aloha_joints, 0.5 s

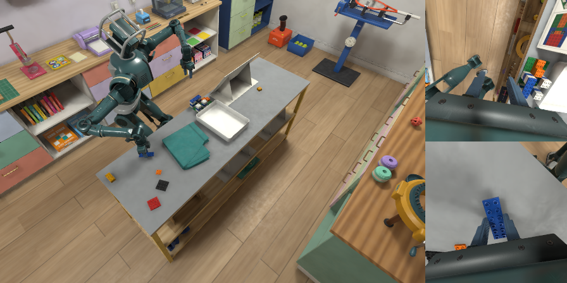R joints 109 128 -118 127 -107 86 -7, 187 -491 833, 2 0 -100, -15 99 0, 31. L joints 110 46 -103 119 103 -85 121, 385 163 973, 0 -1 -100, 78 -63 0, 48. Torso joints 355. Base. Camera 677 -1326 2114, -4 60 -80, 100 8 1
[1.916, 0.809, -1.799, 2.070, 1.798, -1.476, 2.117, 0.43, 1.908, 2.241, -2.068, 2.220, -1.876, 1.503, -0.115, 0.28, 0.355, 0.000, 0.000, 0.000]

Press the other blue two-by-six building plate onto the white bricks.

[1.918, 0.810, -1.797, 2.069, 1.800, -1.478, 2.115, 0.43, 1.982, 1.864, -2.132, 2.378, -1.773, 1.524, 0.230, 0.20, 0.355, 0.000, 0.000, 0.000]
